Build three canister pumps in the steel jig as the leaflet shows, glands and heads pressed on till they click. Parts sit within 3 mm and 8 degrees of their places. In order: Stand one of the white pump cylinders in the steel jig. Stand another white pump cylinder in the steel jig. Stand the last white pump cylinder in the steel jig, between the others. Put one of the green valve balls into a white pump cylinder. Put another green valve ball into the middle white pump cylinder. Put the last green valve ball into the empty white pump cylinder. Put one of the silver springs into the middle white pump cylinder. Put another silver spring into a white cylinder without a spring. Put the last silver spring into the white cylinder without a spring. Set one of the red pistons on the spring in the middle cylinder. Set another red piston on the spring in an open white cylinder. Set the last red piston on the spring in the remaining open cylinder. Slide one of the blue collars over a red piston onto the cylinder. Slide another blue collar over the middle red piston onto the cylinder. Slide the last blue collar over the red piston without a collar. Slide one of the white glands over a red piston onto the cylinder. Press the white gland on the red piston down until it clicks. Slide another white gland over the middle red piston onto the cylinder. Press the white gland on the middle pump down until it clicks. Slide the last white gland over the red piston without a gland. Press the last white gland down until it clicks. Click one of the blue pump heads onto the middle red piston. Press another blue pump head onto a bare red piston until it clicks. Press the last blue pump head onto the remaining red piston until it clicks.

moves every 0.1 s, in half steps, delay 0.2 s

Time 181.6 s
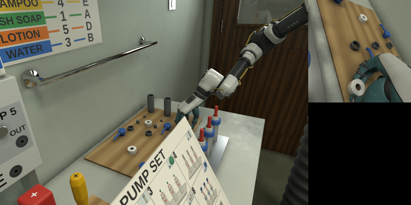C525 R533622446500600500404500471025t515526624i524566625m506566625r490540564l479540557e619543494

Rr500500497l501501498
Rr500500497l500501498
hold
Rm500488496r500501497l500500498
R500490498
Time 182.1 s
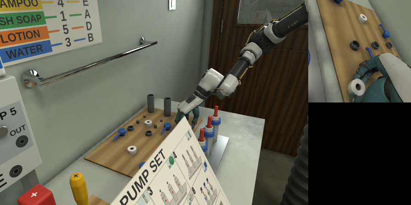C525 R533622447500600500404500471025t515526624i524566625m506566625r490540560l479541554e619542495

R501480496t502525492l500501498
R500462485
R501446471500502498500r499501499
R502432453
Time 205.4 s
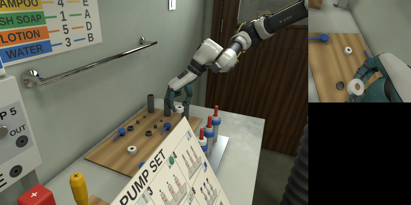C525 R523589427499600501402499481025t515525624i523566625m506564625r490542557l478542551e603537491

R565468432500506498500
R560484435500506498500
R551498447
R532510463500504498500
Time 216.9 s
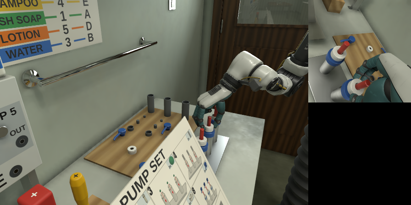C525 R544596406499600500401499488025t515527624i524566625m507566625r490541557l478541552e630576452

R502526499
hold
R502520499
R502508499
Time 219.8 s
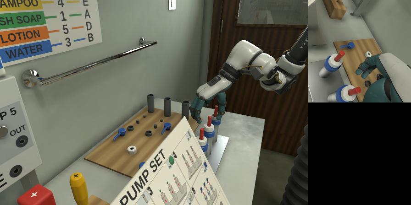C525 R542586404500600500402500482054t515512624i523581625m507582625r490540566l479539559e624574454

R452504453500490500500
R471522470
R485516486500496500500
R497508497
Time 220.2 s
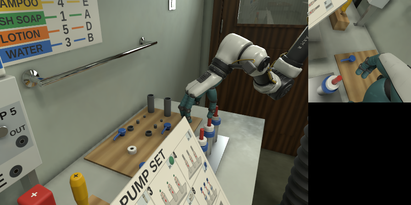C525 R532582396501600500403500475054t515512624i523581625m507582625r490540566l479539559e613574442

hold
hold
hold
B500500499
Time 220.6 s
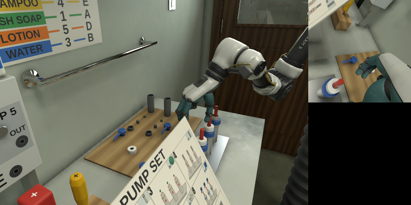C525 R531584395501600500403500474054t515512624i523581625m507582625r490540566l479539559e613574440

B504503492
B511509480
B520516464
B527521450
B534525439
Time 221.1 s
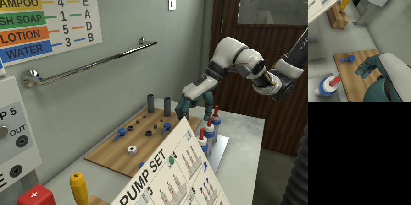C525 R530584398500600499403500478054t515512624i523581625m507582625r490540566l479539559e613574439

B539528430
B542531424
B542531423
B541530425
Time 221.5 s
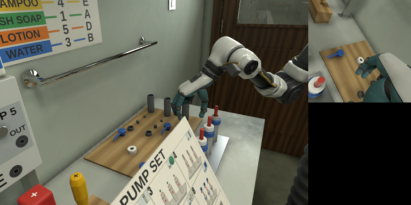C525 R527584405500600499400500495054t515512624i523581625m507582625r490540566l479539559e616574432

B539527430
R502498502 B535525437
B528521449
B520516462
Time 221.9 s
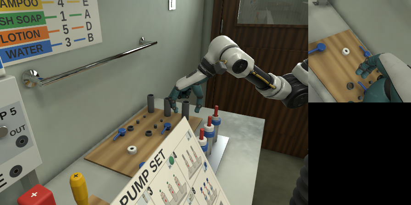C525 R525584415500600499401500516054t515512624i523581625m507582625r490540566l479539559e619574425

B512509477
hold
hold
hold
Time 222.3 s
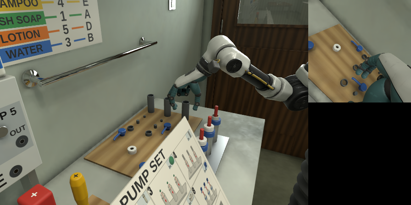C525 R525584420500600499403500526054t515512624i523581625m507582625r490540566l479539559e620574420

hold
hold
hold
hold
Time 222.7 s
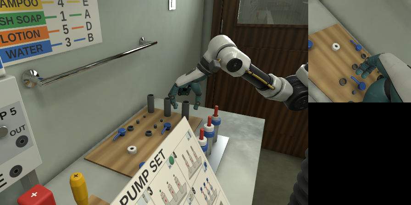C525 R526584421500600499403500526054t515512624i523581625m507582625r490540566l479539559e619574420

hold
hold
R493502496500498500500
R479510491502496501500
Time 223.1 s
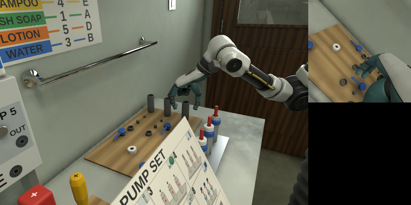C525 R526584421500600499403500526054t515512624i523581625m507582625r490540566l479539559e619574419

R457520489502494501500
R442530485500494500500
R425538486500494500500
R418546481500494500500
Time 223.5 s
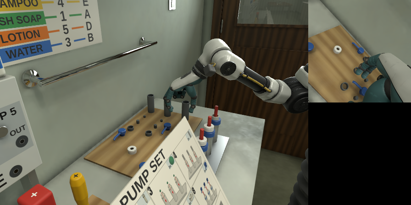C525 R520587420500600500403500523054t515512624i523581625m507582625r490540566l479539559e617574416

R414548481501492502500
R414550481501492502500
R414550483501494502500
R416552482501494502500
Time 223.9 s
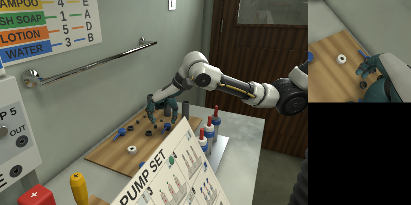C525 R504597416501600500402501518054t515512624i523581625m507582625r490540566l479539559e605572408

R416552482501494502500
R420554483501494502500
R431550484501494502500
R449542489501494502500
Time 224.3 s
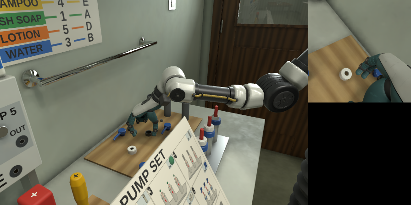C525 R487608413501600500401501514054t515512624i523581625m507582625r490540566l479539559e591565402

R471528492
R488516495501498504500
R498506499
hold
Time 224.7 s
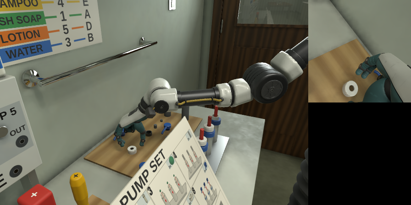C525 R477616411501600500401501510054t515512624i523581625m507582625r490540566l479539559e580556398

R502496499500500500500
hold
hold
R502504499t500505500i500495500m500496501
R501512498
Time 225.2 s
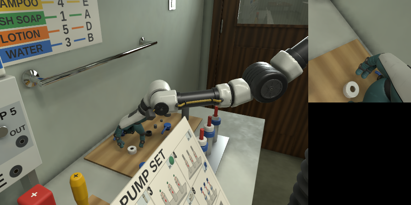C525 R477617411500600500400500510054t515512624i523581625m507582625r490540566l479539559e579555398

R503518497t500505500i500495500m500495500
R503516497t500504500i500495500m500495500
R502512499t500504500i500495500m500494500
R502508499t500504500i500495500m500495500
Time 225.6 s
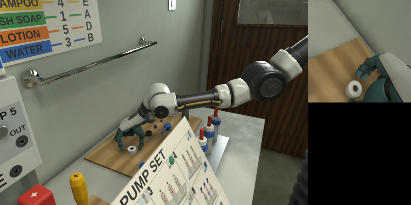C525 R477620411500600500400500510045t515517624i523576625m507577625r490540566l479539559e578554398

Rt500504500i500495500m500495500
Rt500504500i500495500m500495500
Rt500504500i500495500m500495500
Rt500505500i500495500m500495500
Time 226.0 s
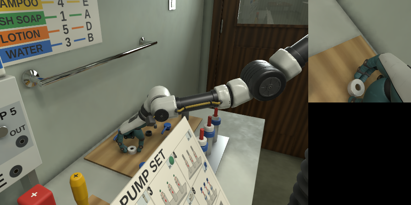C525 R477622411500600500400500510034t515521624i523570625m507571625r490540566l479539559e577553398

Rt500501500i501500500m500495500
Rt500502500i500499500m500499500
Rt501511498i499495499m499496498r500500499l500501499
Rt502520494i499490497m499492496r500500497l500500498
Rt501519495i499491498l501500497
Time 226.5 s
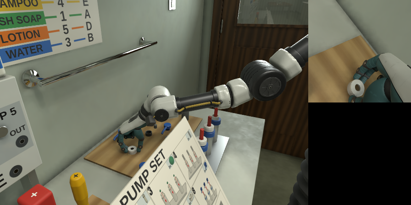C525 R477622411500600500400500510029t515522625i524567626m507566626r490540566l479539559e577554398

R504494499t501518495i499490497m500491497r500500497l501501497
Rt501518495r500500497l501501497
Ri498489497r500500497
Rt502519495r500500497l500500498
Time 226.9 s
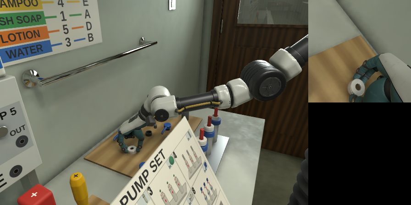C525 R477622411500600500400500510026t515525624i524566626m506566625r490540563l479539556e578554398

Rt502520495m500490496r500500497l500500498
Rl500500498
R504488499500504500500t502521494r500501498l500501498
R508476500500510500500i499489497
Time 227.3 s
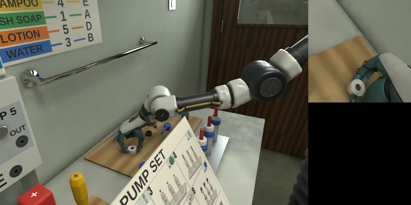C525 R477622411500600500400500510026t515525624i524566625m506566625r490540559l479540554e578554398

R521462502500514500500t503522494m499489496r499501498
R541448505502518499500i498488497r499501499l500501499
R560436508502522499500t503524493m499488496
R578430511500522500500t503525492i498487496r500502499
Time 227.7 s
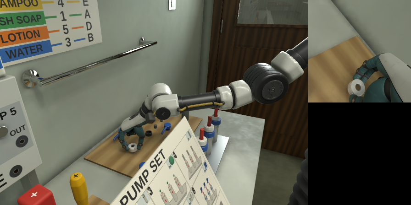C525 R478619412500600500401500515026t514525624i524565625m506566625r490541557l479541552e581557398

R591430514500522500500
R598432516500524500500
R602434515499524498500
R604436516499524498500
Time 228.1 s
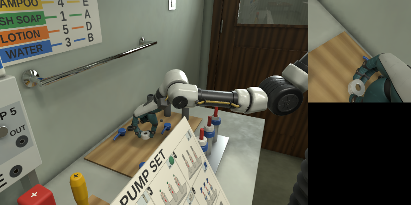C525 R492606414499600500404499530025t515525624i524565626m506565625r490543556l478542551e595568400

R606436516499522498500
R606440516499522498500
R607444518501524498500
R609448517501524498500
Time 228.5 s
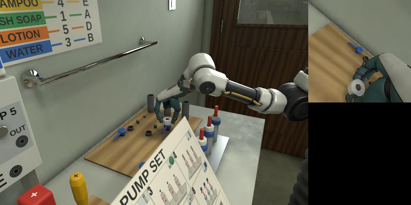C525 R512594417499600500411499545025t515525624i525565626m506565626r490543556l478542551e609574403

R611450519501524498500
R613454518499522498500
R609464517499522498500
R595482513499520498500
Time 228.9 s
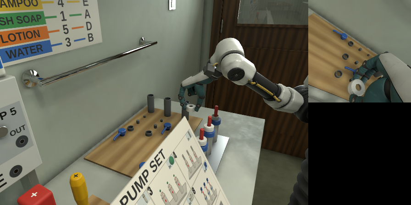C525 R533584421499600501419499559025t515525624i525565626m506565626r490543556l478542551e622578406

R571498509499518498500
R541510505499512498500
R517512501501508498500t503523493i497488496m500489495
Rt502517495i497490497m500491496
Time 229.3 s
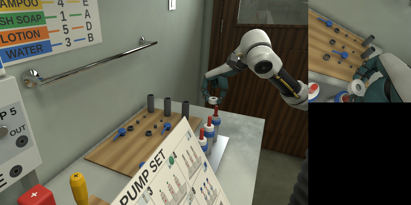C525 R552580424499600500428499569025t515525624i525565626m506565626r490543556l478542551e635579410

hold
Ri498490497m500492497
Rt502519495
hold
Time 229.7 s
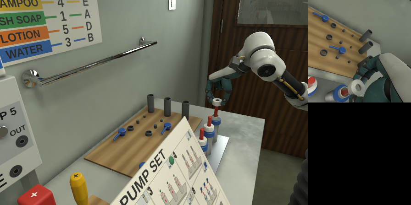C525 R554582425500600500430500572026t515524624i523565626m506565625r490543556l478542551e637579409

hold
Rt502520495
R497498497t502521495m500491497
Ri499489497
Rt502522494m500491496
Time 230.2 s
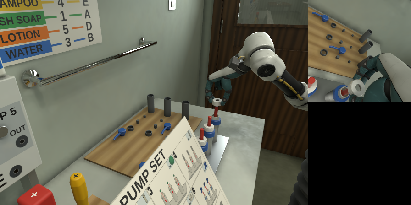C525 R554582425500600500430500572026t515525624i523565626m506565625r490543556l478542551e637579409

Rm500490496
Ri498488496
Rt502523493
R501500498
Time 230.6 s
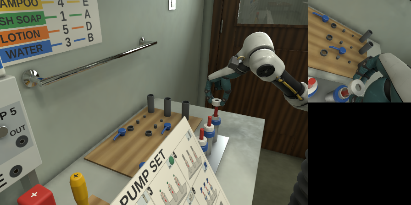C525 R554582425500600500430500572025t515525624i524565626m506565625r490543556l478542551e637579409

R502500499t502524493i498488496m500489496
R502504499
R502506499498500501500t503525492
R501508498i498487496
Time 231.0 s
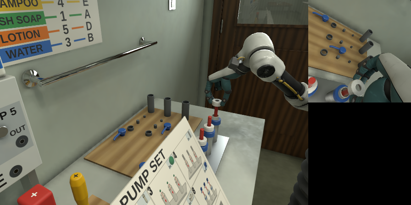C525 R554582425500600500430500572025t514525624i524565625m506565625r490543556l478542551e637579409

R499508498500500500500
R499512498
R499518498
R499528498
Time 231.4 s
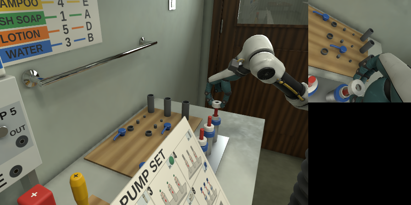C525 R554584425500600500430500572025t514525624i524565625m506565626r490543556l478542551e639579410

R499536496
R501540498
R501536498
R499526498
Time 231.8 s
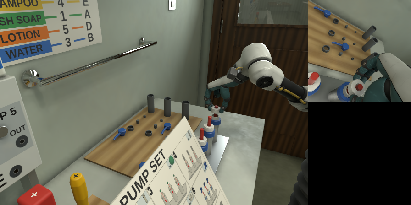C525 R554590425500600500430500572025t514525624i524565625m506565626r490543556l478542551e642579409

R499518496
R499512498
R499512498
R499512498
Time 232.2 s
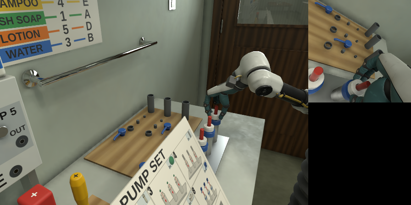C525 R554596425500600500430500572025t514525624i524565625m506565626r490543556l478542551e645579409

R501516498
R501518498t505525492m499488495
R501522498
hold
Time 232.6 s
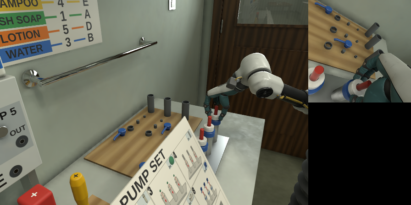C525 R554597425499600500430499572025t514525624i524565625m506565625r490543556l478542551e646579409

R501518498t502526492i498489496
R501510498
R501500498
R501498498
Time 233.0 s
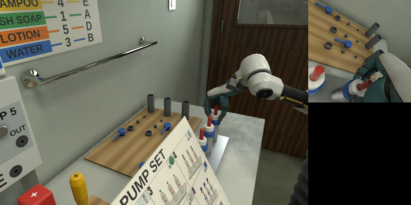C525 R554597425498600500430499571025t515524624i523564625m506564624r490543556l478542551e646578409

R501498498
hold
hold
R501492498
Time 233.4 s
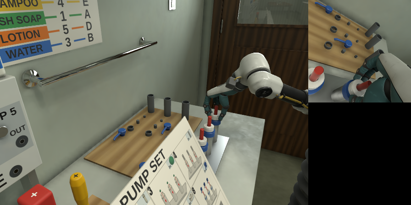C525 R554596425500600500430500572025t515524624i523564625m506564624r490543556l478542551e646579409

R501482498
R501464498
R499446496
R499438496
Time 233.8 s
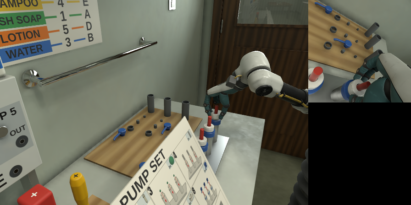C525 R554595425500600500430500572025t515525624i523565625m506565625r490543556l478542551e645579409

R499440498
R499458498
R499474498499500498500
R499488498
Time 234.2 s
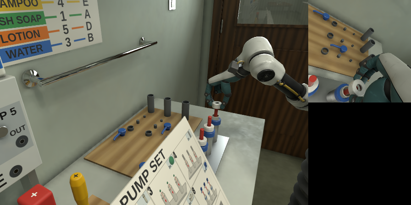C525 R554584425500600500430500572025t515525624i523565625m506565625r490543556l478542551e639579410

hold
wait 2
R499498496
R500500494502500501500
R501504496
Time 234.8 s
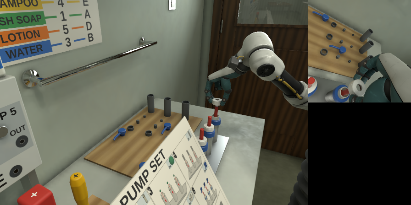C525 R554582425501600499430501572025t515525624i523565625m506565625r490543556l478542551e637579411

R501508496
R499508498
R499510498
R499512498
